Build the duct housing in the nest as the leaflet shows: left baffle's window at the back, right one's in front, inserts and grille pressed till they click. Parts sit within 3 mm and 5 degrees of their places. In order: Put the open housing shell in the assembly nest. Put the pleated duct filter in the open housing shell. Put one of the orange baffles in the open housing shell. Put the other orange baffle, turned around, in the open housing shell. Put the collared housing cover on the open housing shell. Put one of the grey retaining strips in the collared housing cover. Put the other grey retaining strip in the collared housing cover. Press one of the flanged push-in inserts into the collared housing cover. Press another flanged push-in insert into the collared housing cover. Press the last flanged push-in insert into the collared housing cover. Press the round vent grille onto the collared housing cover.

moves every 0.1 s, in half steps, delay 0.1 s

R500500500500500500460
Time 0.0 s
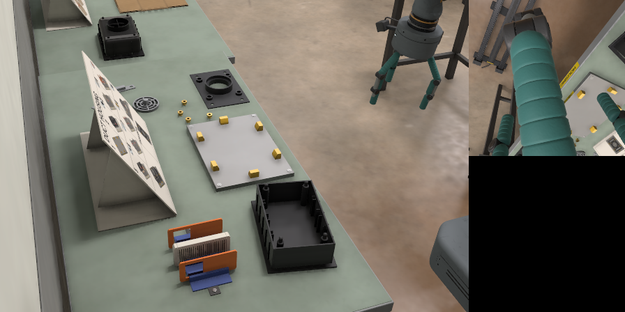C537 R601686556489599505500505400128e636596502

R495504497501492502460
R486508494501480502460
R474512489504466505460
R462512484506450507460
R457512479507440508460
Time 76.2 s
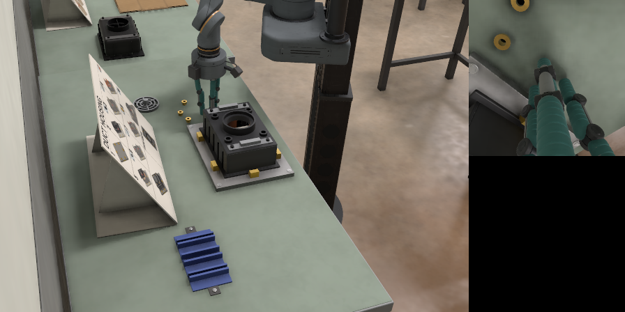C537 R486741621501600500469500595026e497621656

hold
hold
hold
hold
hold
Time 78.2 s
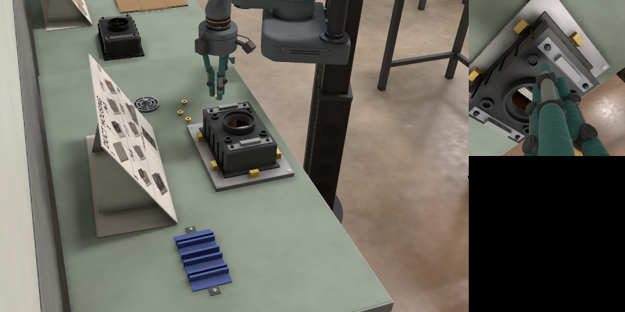C537 R493706589501600501469499595015e503612646

R522506396
R523516400
R520524409
R515528435
R508526464
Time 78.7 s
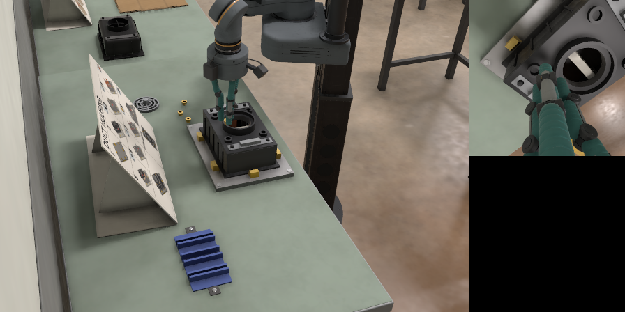C537 R500710563501600501469499595015e507624619

R502516485
R499506496
hold
hold
R502514499
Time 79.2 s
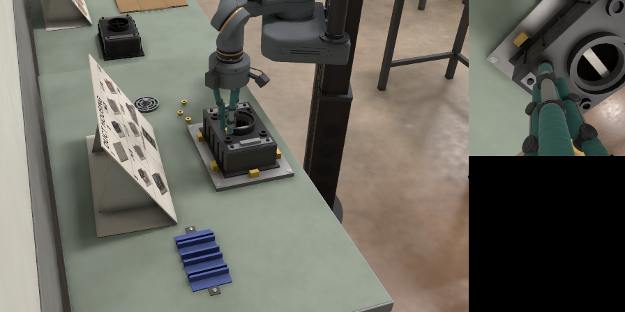C537 R500712561500600500469500595015e507626618

R502526499500498500500
R500528500
R498520501
R499516502
R501518502
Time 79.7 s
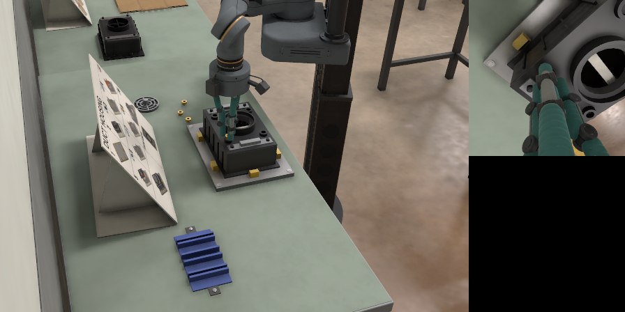C537 R500718561500600500468500595015e507628617

R500518500
R502520499
hold
R500518500501500498500
hold
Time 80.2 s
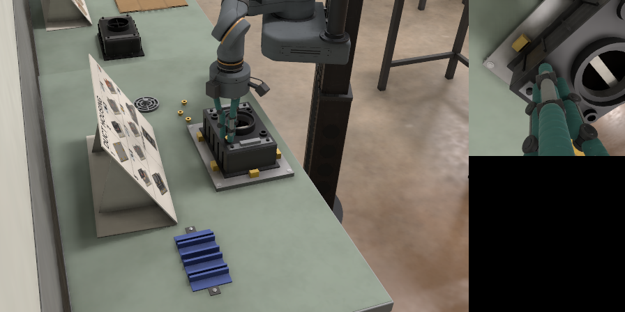C537 R500719561500600499468501595015e507629617

hold
R500512500
R500506500
R500500500
R500494500
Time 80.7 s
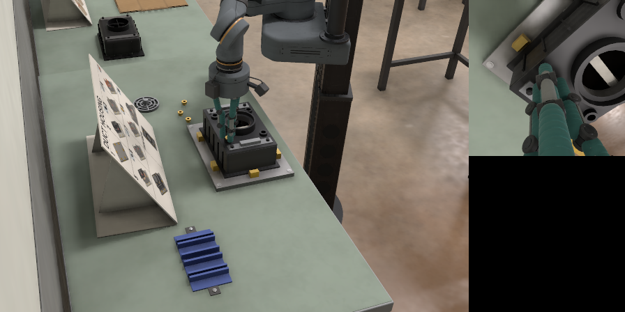C537 R500719561501600499468501595015e507629618

hold
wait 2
R502498499
hold
R501500502
R501504502502500499510e499510502
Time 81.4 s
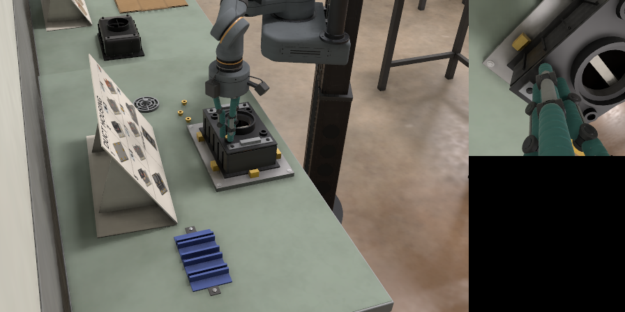C537 R500718561501600500468501595015e507628618

R500504500502500499508
R500502500500500500500
hold
hold
hold
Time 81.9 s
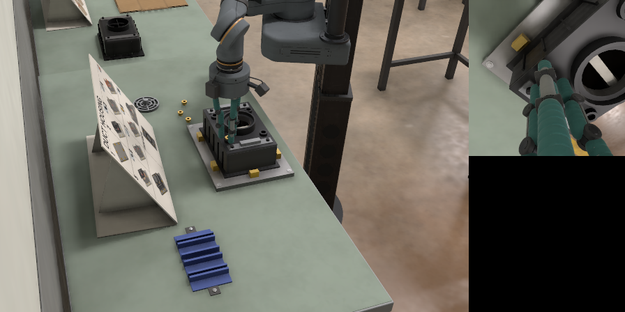C537 R500719561501600500468500595023e507630618

hold
R500482500
R499466502500500500513
R492460515500502500500
R482464532500504500500
R469472557500508500500
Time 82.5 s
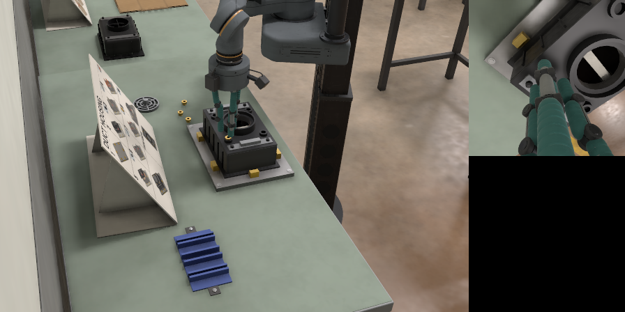C537 R499712563501600500469501595031e506625622

R458482577502512499500
R453492589502512499500
R453502589502512499500
R453510589502512499500
R453518589502512499500
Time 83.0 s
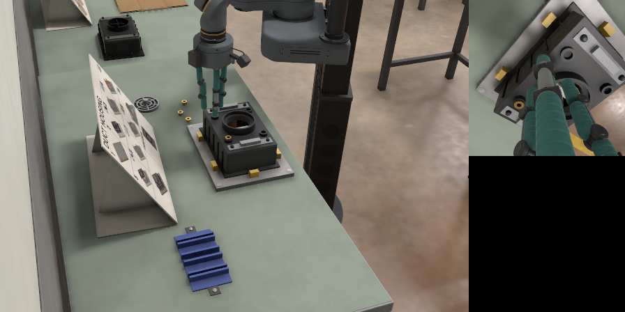C537 R488709582500600499478501598036e500617637

R452526587500512500500
R454532584500512500500
R457544581502512499500
R460556572502510499500
R469568557500508500500
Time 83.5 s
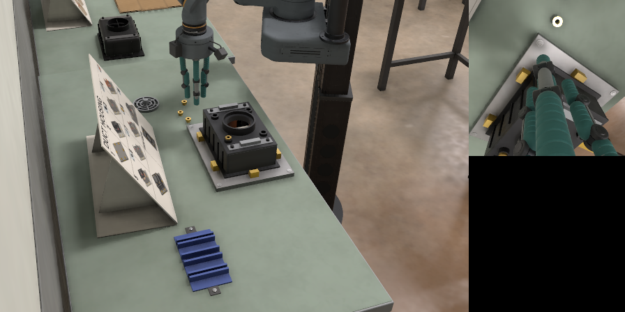C537 R474719607500600500490500599036e493615655

R477570542500506500500
R487560527
R495542510500502500500
R501522502
hold
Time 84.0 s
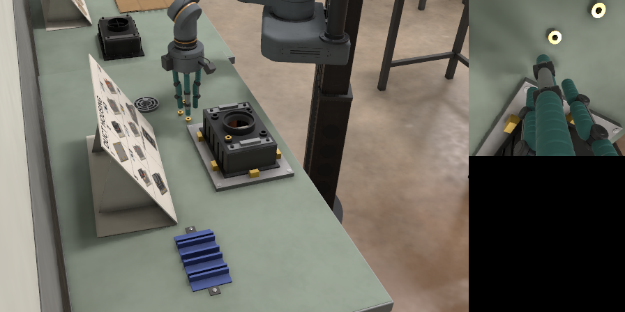C537 R470733615501600500494500600036e489621655

hold
hold
R498518499501500502493
R498536499
R500534500
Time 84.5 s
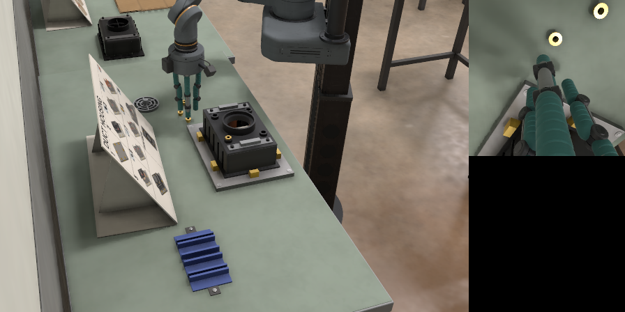C537 R470736615500600500494500600035e489622654

R500522500
R500510500500500500500
R500504500
hold
R500500500500500500478
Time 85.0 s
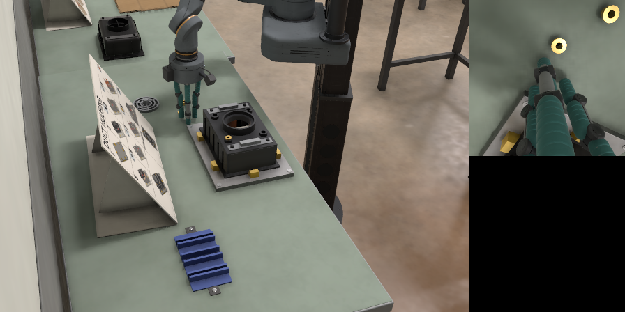C537 R470741615500600500494500600029e488625652

hold
hold
hold
hold
hold
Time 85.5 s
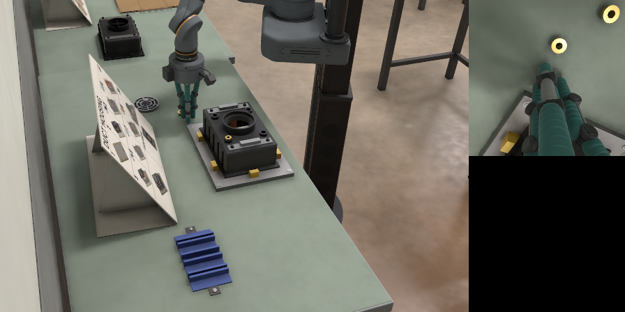C537 R470741615500600500494500600016e488625652

hold
hold
hold
hold
R500488500
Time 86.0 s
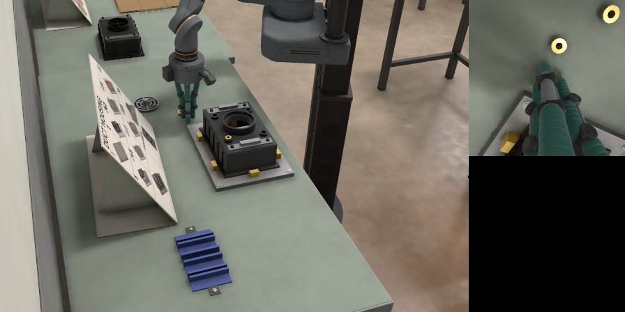C537 R470741615500600500494500600015e488625652

R500474500
R504448499e512474521
R508426491
R522414481
R535414469
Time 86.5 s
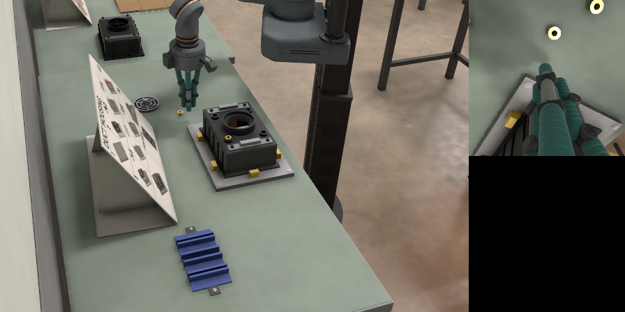C537 R472726613500600499494501600015e492617657

R548424457
R556436450
R567448443
R570460438
R575470435
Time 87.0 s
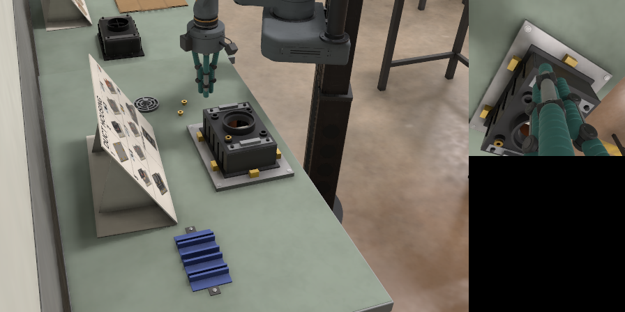C537 R486710601500600500494500600015e499612654

R574478433
R576488432
R576494432
R576502432
R577508434498502499500
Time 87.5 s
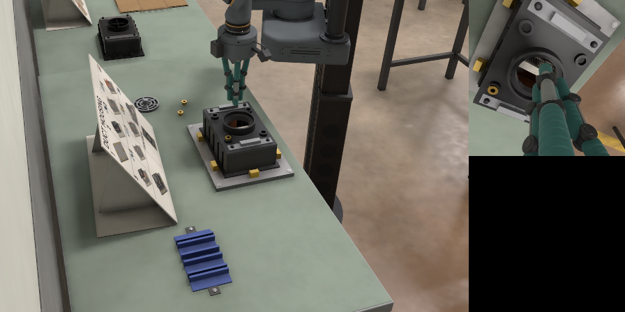C537 R506706583500600501494499600015e509613640

R573516437
R563522444
R545526460
R524526476
R510516491
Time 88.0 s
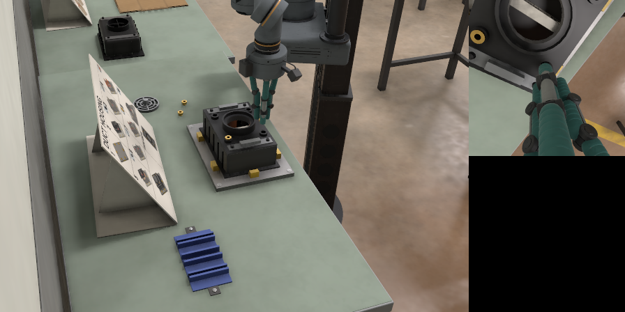C537 R523711569500600501495499600015e518620626

hold
hold
R501512502499498498500
R501522502501496498500
R499524502
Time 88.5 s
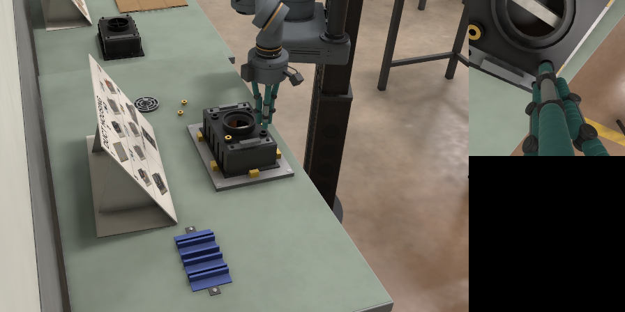C537 R524714569501600500494500600015e518621625

R498518501
R500516500
R500516500
R500518500
R500516500
